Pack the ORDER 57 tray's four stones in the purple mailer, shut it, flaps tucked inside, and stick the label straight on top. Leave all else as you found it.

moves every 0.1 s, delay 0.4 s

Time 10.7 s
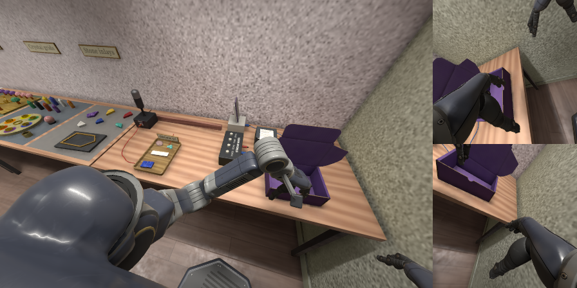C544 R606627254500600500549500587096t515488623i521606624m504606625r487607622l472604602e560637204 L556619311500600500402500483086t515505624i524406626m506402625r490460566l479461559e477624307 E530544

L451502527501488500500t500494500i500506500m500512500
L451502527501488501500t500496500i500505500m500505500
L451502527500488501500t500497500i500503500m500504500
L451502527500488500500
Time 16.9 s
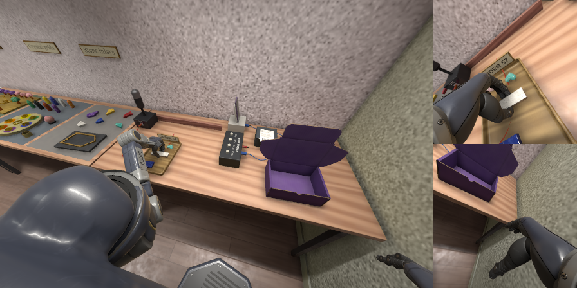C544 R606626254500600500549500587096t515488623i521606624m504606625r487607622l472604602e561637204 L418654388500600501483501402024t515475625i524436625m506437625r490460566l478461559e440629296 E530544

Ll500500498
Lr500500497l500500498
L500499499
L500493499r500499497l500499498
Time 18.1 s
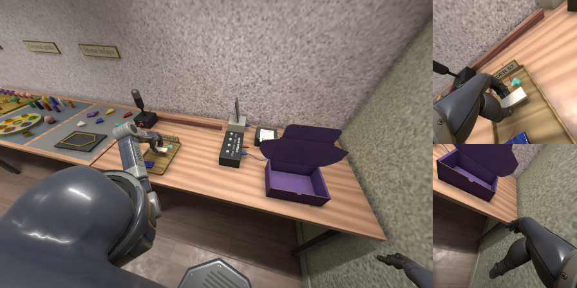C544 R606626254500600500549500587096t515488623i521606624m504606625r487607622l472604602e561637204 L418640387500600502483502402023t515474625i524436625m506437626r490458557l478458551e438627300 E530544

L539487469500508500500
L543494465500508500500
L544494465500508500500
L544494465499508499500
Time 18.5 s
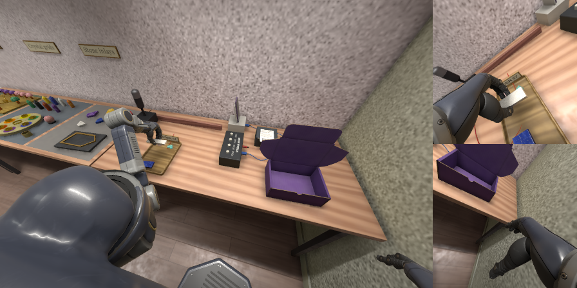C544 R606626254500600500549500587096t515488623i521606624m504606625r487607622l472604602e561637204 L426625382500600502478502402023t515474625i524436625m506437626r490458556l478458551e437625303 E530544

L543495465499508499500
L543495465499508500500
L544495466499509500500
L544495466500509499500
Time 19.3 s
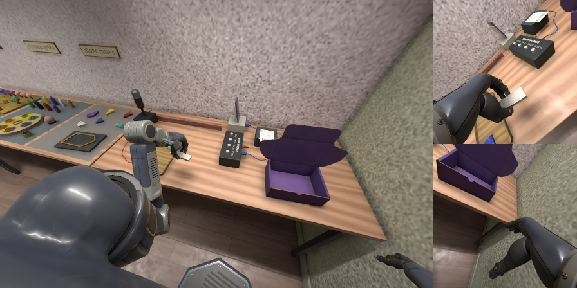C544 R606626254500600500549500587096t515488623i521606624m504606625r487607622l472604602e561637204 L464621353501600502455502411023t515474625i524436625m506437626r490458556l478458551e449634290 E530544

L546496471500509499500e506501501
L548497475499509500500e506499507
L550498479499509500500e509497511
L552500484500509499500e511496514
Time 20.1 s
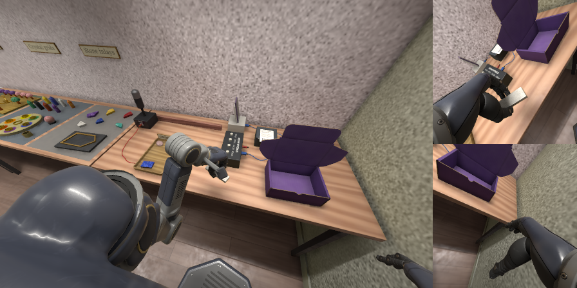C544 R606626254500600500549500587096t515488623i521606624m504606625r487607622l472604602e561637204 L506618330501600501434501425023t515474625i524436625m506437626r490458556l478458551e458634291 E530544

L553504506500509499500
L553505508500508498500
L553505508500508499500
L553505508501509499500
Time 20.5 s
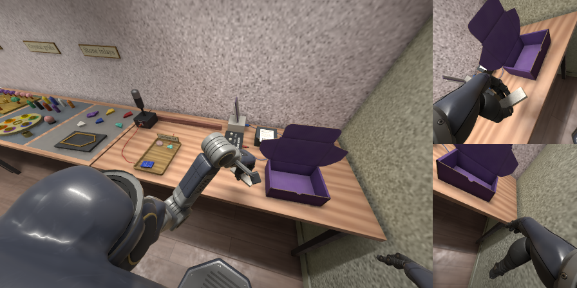C544 R606626254500600500549500587096t515488623i521606624m504606625r487607622l472604602e561637204 L530619329500600501424501435023t515474625i524436625m506437626r490458556l478458551e465630301 E530544

L553505509501509499500
L553505509500508499500
L553504509500508498500
L553504509500508498500
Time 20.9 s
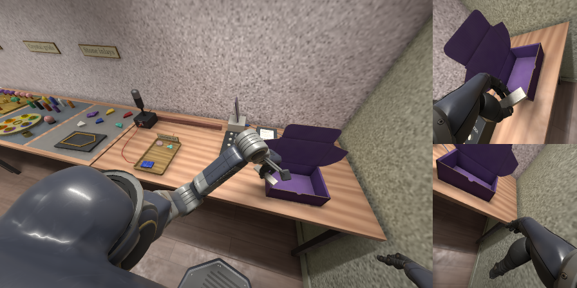C544 R606626254500600500549500587096t515488623i521606624m504606625r487607622l472604602e561637204 L554622333501600501416501445023t515474625i524436625m506437626r490458556l478458551e475624308 E530544

L553504510500508499500
L552505510500508499500
L548506509501508498500
L533511506501506498500
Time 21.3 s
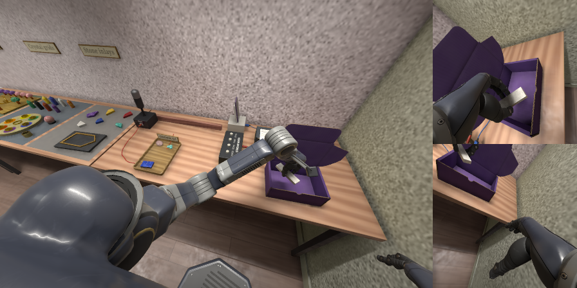C544 R606626254500600500549500587096t515488623i521606624m504606625r487607622l472604602e561637204 L577625336501600500410501456023t515474625i524436625m506437626r490458556l478458551e488615313 E530544

L516514504
L504510503500501499500
hold
hold
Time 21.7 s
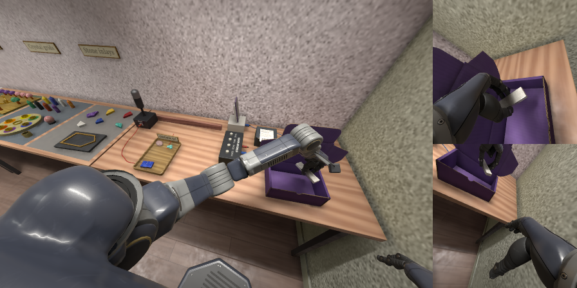C544 R606626254500600500549500587096t515488623i521606624m504606625r487607622l472604602e560637204 L597629340501600501406501467023t515474625i524436625m506437626r490458556l478458551e501604314 E530544

hold
hold
hold
Lt499490498i499504499r500499500
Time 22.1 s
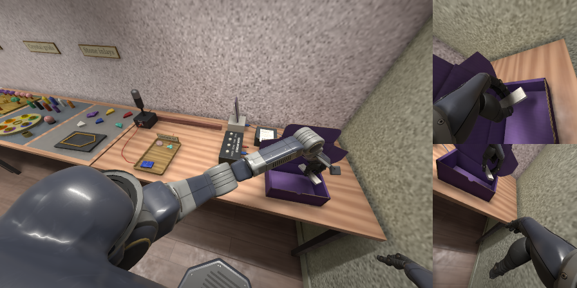C544 R606626254500600500549500587096t515488623i521606624m504606625r487607622l472604602e561637204 L599631340501600500405501467023t515474625i524436625m506437626r490458556l478458551e502604313 E530544

L497499501
Le498498503
hold
L499498499
hold
L499505499
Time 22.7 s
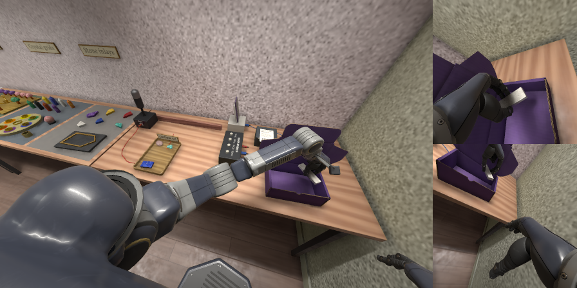C544 R606626254500600500549500587096t515488623i521606624m504606625r487607622l472604602e560637204 L598631341501600500405502467023t514474625i523436625m506437626r490457556l478458551e501604314 E530544

L498517498500499500500
L497528498
L497535499
L498534500
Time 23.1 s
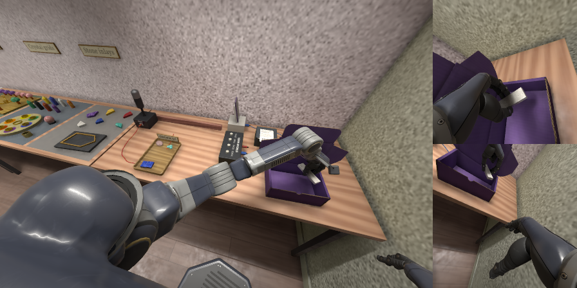C544 R606626254500600500549500587096t515488623i521606624m504606625r487607622l472604602e560637204 L599632341502600501405502467023t514474625i523436625m506437626r490457556l478458551e501604314 E530544

L499528499
L499520499
L498515499
L498510500t500495499i500502500m500503499
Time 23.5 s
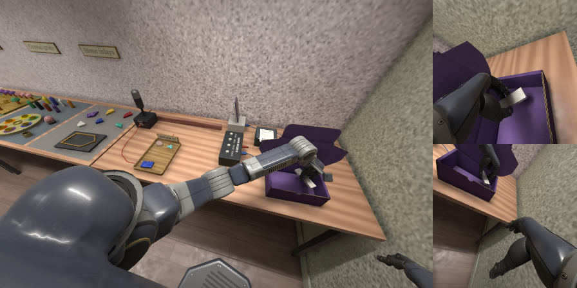C544 R606626254500600500549500587096t515488623i521606624m504606625r487607622l472604602e560637204 L598645340501600500406501467023t514474625i523436625m506437626r490457556l478458551e499609311 E530544

Lt501500500i500501500m500501500
Lt500502500i500498500m500498500
Lt500503500i500497500m500497500
Lt500503500i500496500m500496500
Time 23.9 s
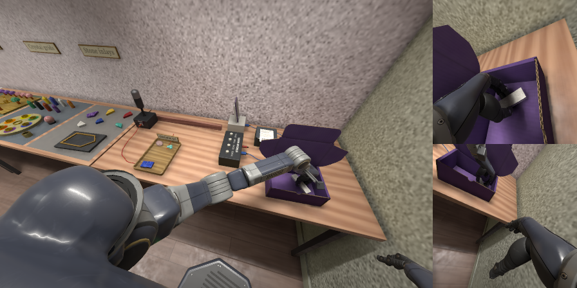C544 R606626254500600500549500587096t515488623i521606624m504606625r487607622l472604602e560637204 L598654340501600500406501467023t514474625i523436625m506437626r490457556l478458551e498611309 E530544

Lm500497500
Lt500499500i500498500m500497500r500502503l500502504
Lr500503504l500501503
Lt501498500i500499500r500501505l501502506
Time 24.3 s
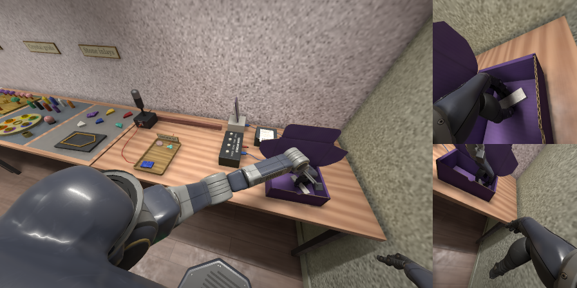C544 R606626254500600500549500587096t515488623i521606624m504606625r487607622l472604602e560637204 L598654340501600500406501467029t514478625i524433626m506433626r490457556l478458551e498611309 E530544

Lr500501503l501500503
Ll500500503
Lr500500502l500500502
Lr500500502
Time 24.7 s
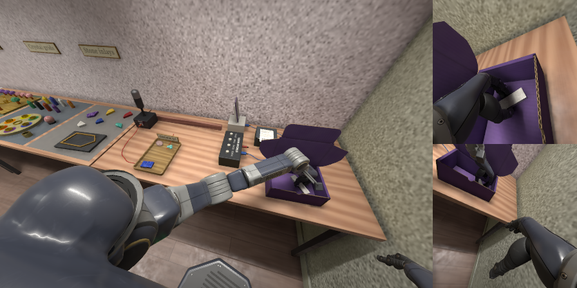C544 R606626254500600500549500587096t515488623i521606624m504606625r487607622l472604602e560637204 L598654340501600500406501467031t514477625i524431626m506431626r490459560l478460554e498611309 E530544

L499493499r500500502
L499482499r500500502l501500501
L499471500t500499500r500500502
L499465500r500500502
L499461500l500501501
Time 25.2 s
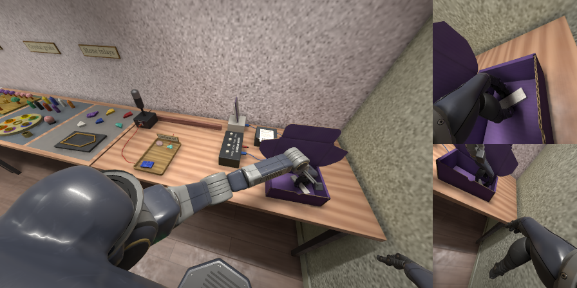C544 R606626254500600500549500587096t515488623i521606624m504606625r487607622l472604602e560637204 L598653340501600500406501467031t515477625i524431626m506431626r490460563l478460558e498611310 E530544

L499459499e505485510
L490463500500499500500t500493500i500506500m500506500
L476470502500498502500
L462481505500497503500t500493499i500506499m500506499
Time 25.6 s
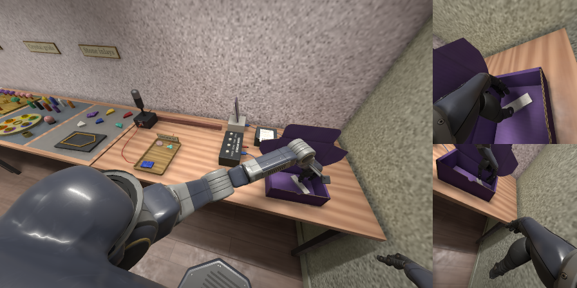C544 R606626254500600500549500587096t515488623i521606624m504606625r487607622l472604602e560637204 L598639340502600501406502466030t515476625i524431626m506431626r490460566l479461559e500608312 E530544

L452491506501496503500t500493499i500506499m500506499
L446498506501496504500i500505500m500506500
L445501506501496505500t500496500m500505500
L445501506500495505500t500497500i500504500m500505500
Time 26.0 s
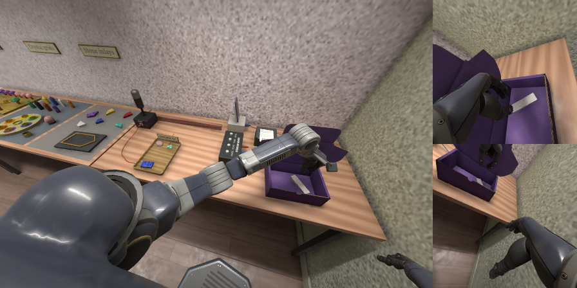C544 R606626254500600500549500587096t515488623i521606624m504606625r487607622l472604602e561637204 L589626341500600501407500464018t515469625i524437625m506436626r490460566l478461560e495607316 E530544

L445501506500495505500t500496500i500505500m500506500
L445501507501496505500t500496500i500505500m500505500e470513498
L446501506501496505500t500496500i500505500m500505500e471511496
L446501506500496505500t500496500i500504500e473511493
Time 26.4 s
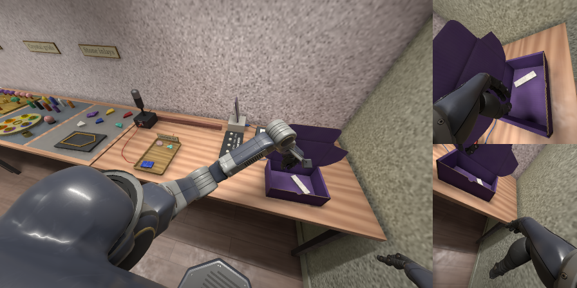C544 R606626254500600500549500587096t515488623i521606624m504606625r487607622l472604602e561637204 L566625344494600502410495457007t515464624i524442625m506443625r490460566l478461560e482615316 E530544

L445501506500495505500t500498499i500501499m500502499e474511492
L445501506501495505500t500493498i499504499m500504498r500500498l501499499
L446501506501496504500t501489496i498506498m499506497r500500497l501500497
L446500507501496504500t500492498i499504499m499504498r500500497l501499497
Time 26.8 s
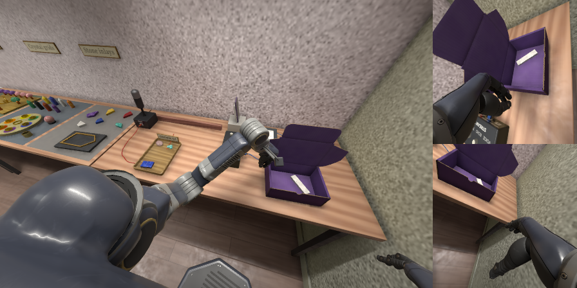C544 R606627254500600500549500587096t515488623i521606624m504606625r487607622l472604602e560637204 L542626347488599503413490451000t515460624i524448626m506449626r490460566l478461560e470621313 E530544

L446500507500496505500t500497499i500502499m500502499r500500497
L446501507500496505500r500500497l500500498
L446501506501495505500r500499498l500500498
L446500506501495505500l500499498
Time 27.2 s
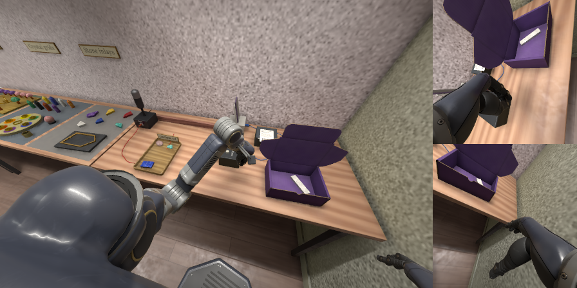C544 R606626254500600500549500587096t515488623i521606624m504606625r487607622l472604602e561637204 L518626349482598503417486445000t515457624i523449625m506450625r490460563l479461557e459626308 E530544

L447500506501496504500r500499499l500499499
L447500506501496504500
L447500506501495505500
L447500506501495505500e483500493
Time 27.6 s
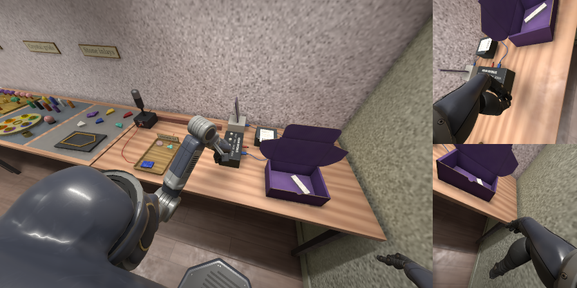C544 R606626254500600500549500587096t515488623i521606624m504606625r487607622l472604602e561637204 L494626352475597502423481439000t515458624i524449625m507450625r490459561l479460555e451629302 E530544

L446500506500496504500
L446500506500496504500
L447500506501495505500
L447500506501495505500
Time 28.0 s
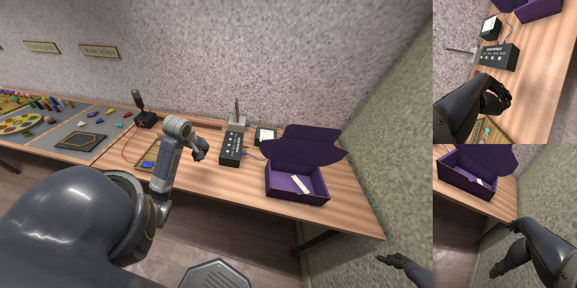C544 R606626254500600500549500587096t515488623i521606624m504606625r487607622l472604602e561637204 L471626355469595502428478434000t515458624i524449625m507450625r490459560l478460554e445630297 E530544

L447500507501495504500
L447500507501496504500
L447500506501496505500
L447500506501495505500
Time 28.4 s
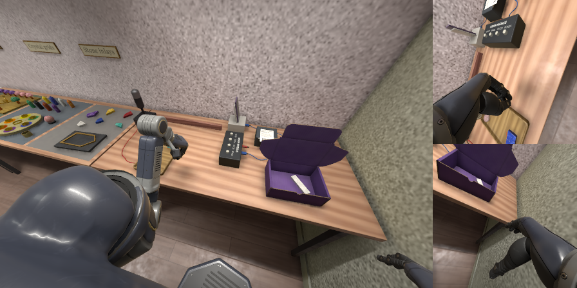C544 R606626254500600500549500587096t515488623i521606624m504606625r487607622l472604602e561637204 L447627357463593500434474429000t515458624i524449625m507450625r490459560l478460554e439630294 E530544

L446499506502495504500
L451504505501496504500e485494496
L458512504501497504500
L472520503501498503500
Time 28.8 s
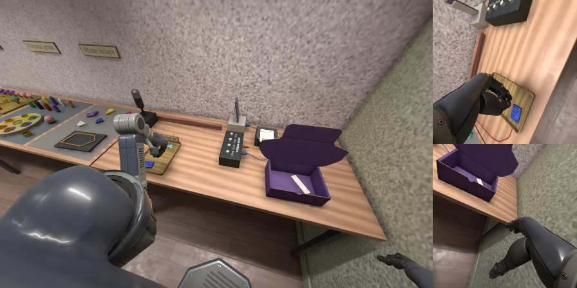C544 R606626254500600500549500587096t515488623i521606624m504606625r487607622l472604602e561637204 L423627360457590498441471424000t515458624i524449625m507450625r490459560l478460554e433628294 E530544

L488523501
L498518499
L501508499
hold
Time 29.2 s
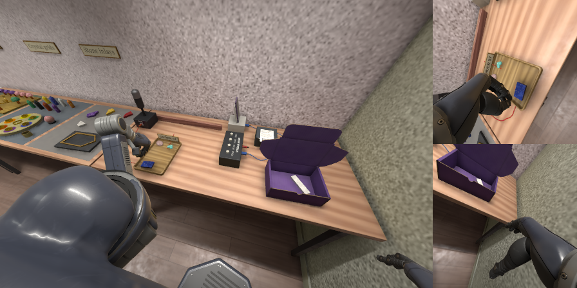C544 R606626254500600500549500587096t515488623i521606624m504606625r487607622l472604602e561637204 L405632362453588497447469421000t515458624i524449625m507450625r490459560l478460554e429627291 E530544

hold
hold
hold
L501499498
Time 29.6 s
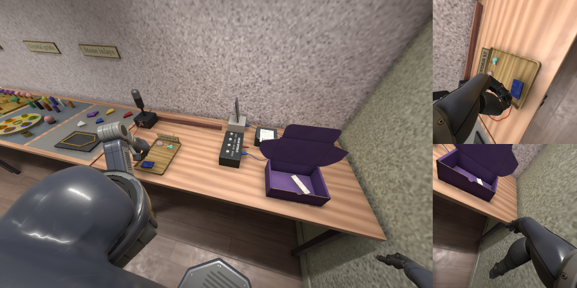C544 R606626254500600500549500587096t515488623i521606624m504606625r487607622l472604602e561637204 L405637363453588497447469421000t515458624i524449625m507450625r490459560l478460554e431629289 E530544

L502499498
hold
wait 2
L499511499500501500500
L499523500500503500500
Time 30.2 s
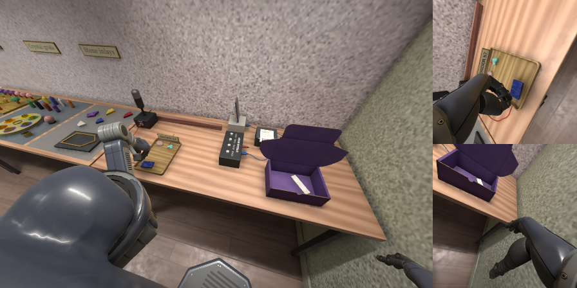C544 R606626254500600500549500587096t515488623i521606624m504606625r487607622l472604602e561637204 L405637362453588497447469421000t515458624i524449625m507450625r490459560l478460554e431629289 E530544

L500527499
L500524499
L500519499
L500513500
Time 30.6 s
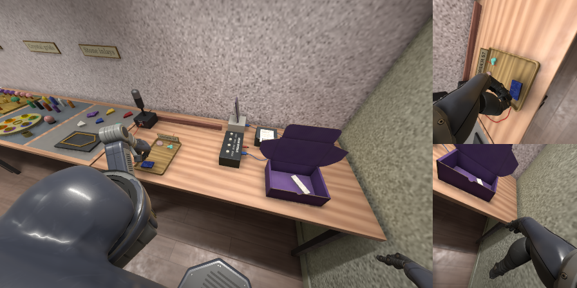C544 R606626254500600500549500587096t515488623i521606624m504606625r487607622l472604602e561637204 L405642363453588498445469422000t515458624i524449625m507450625r490459560l478460554e433630287 E530544

L500506504
L501501509
L501499511i499501500
L501499512
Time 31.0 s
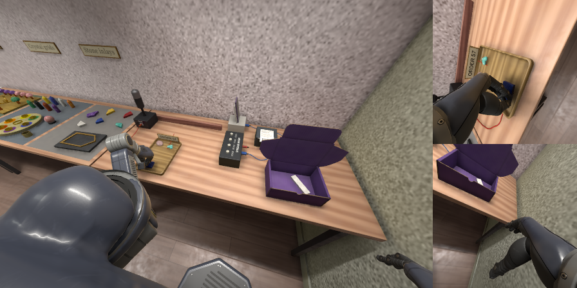C544 R606626254500600500549500587096t515488623i521606624m504606625r487607622l472604602e561637204 L405651363453588498445469423000t515458624i524449625m507450625r490459560l478460554e436632284 E530544

L501500511
L501498510
L500491506
L500485501
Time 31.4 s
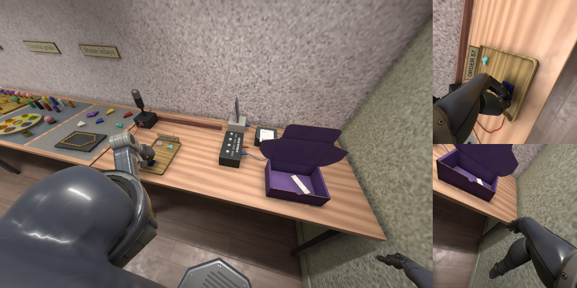C544 R606626254500600500549500587096t515488623i521606624m504606625r487607622l472604602e561637204 L405651368453588498445469423000t515458624i523449625m507450625r490459560l478460554e434631287 E530544

L501480500
L501480501500500499500m499501499
L500485502502496496500t500504500i501494501m500494501r500500502l500500501
L500491502503490492500t500518501i503478502m501485501r500501503l500500502
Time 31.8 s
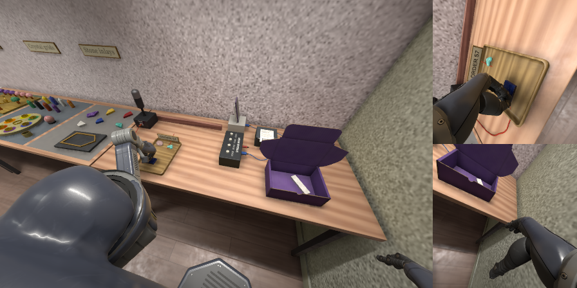C544 R606626254500600500549500587096t515488623i521606624m504606625r487607622l472604602e561637204 L405648371453588498445469423000t515459624i523449625m507450625r490459560l478460554e433629290 E530544

L500493502504488489500t500527501i501476501m500475501r500502504
L499494502504487489500t500525500i500477499m500480500l500500502
L499494503504487490500i498487498m499483499r500500502
L500494503504488490500l500500502e498499501
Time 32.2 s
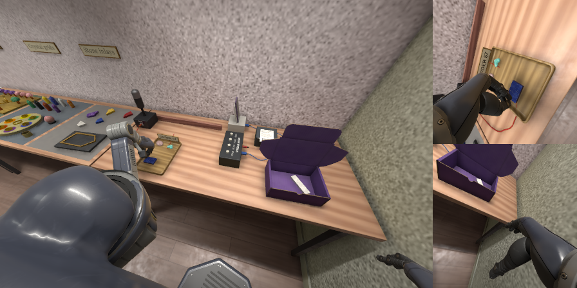C544 R606626254500600500549500587096t515488623i521606624m504606625r487607622l472604602e561637204 L406642372459591497448474418005t515463624i525442626m507444626r490459562l478460555e431627292 E530544

L500495503504488489500r500499501
L500495503503487489500r500499501
L501495503503488490500l501501502
L501495503504488490500r500500501
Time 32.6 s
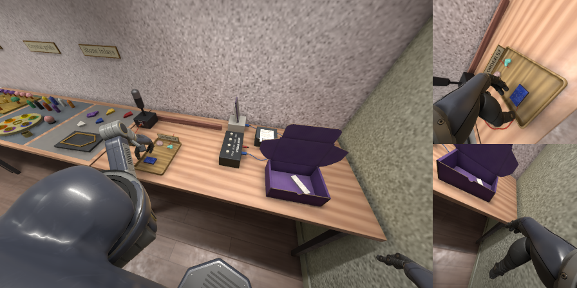C544 R606626254500600500549500587096t515488623i521606624m504606625r487607622l472604602e561637204 L406640373474597497462487408052t515487624i524420625m506420625r490460565l478460557e431627293 E530544

L500495503504488490500l501501501
L500495503504488490500
L500497501502493494500
L500498499501498498500
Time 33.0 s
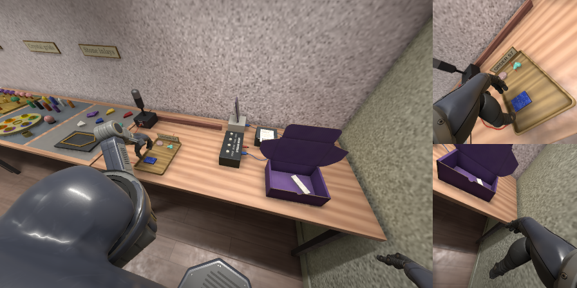C544 R606626254500600500549500587096t515488623i521606624m504606625r487607622l472604602e561637204 L407638375491600499479497402054t515488624i524419625m506419625r490460566l479460560e432627294 E530544

L500499499
hold
L500501499
L500509498500504500500
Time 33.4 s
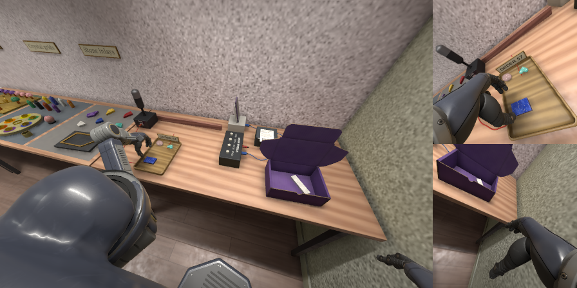C544 R606626254500600500549500587096t515488623i521606624m504606625r487607622l472604602e561637204 L407637376500600502490502401054t515488624i524419625m506419625r490460566l479461560e433628294 E530544

L501518497500507500500
L501523497500508500500
L501525497500508500500
L501522498500505500500
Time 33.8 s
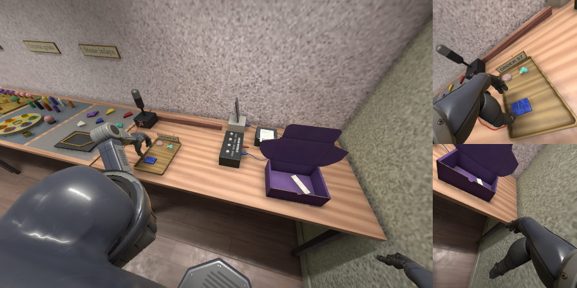C544 R606626254500600500549500587096t515488623i521606624m504606625r487607622l472604602e561637204 L407639376501600502487502401054t515488624i524419625m506419625r490460566l479461560e433628293 E530544

L501518498
L501514499
L500511499
L500506499
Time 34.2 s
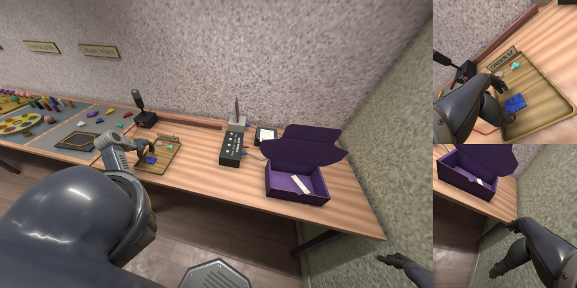C544 R606626254500600500549500587096t515488623i521606624m504606625r487607622l472604602e561637204 L408649376501600501477502403054t515488624i524419625m506419625r490460566l479461560e435630291 E530544

hold
Lt500496500i500504500m500504500
Lt500495500i500505500
Lt500495500i500505500m500505500
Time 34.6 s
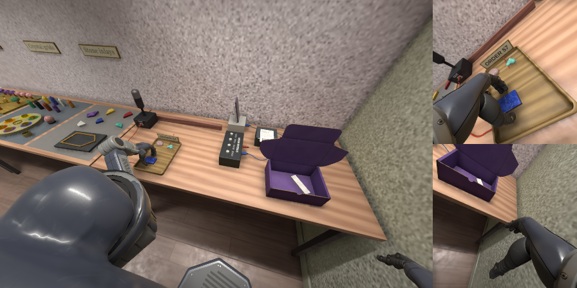C544 R606626254500600500549500587096t515488623i521606624m504606625r487607622l472604602e561637204 L408654376501600501477502403054t515488624i524419625m506419625r490460566l479461560e436631290 E530544

Lt500495500i500505500m500505500
Lt500495500i500505500m500504500
Li500504500m500504500
Lt500495500i500504500m500504500
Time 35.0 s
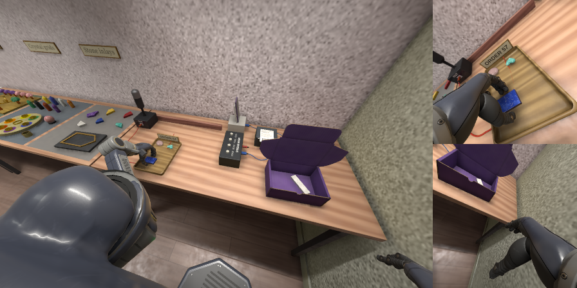C544 R606626254500600500549500587096t515488623i521606624m504606625r487607622l472604602e561637204 L408654376501600501477501403048t515486624i523423625m506423625r490460566l479461560e436631290 E530544

Lt500495500i500504500m500504500
Lt500495500i500504500m500504500
Lt500494500i500504500m500504500
Lt500499500i500499500m500504500
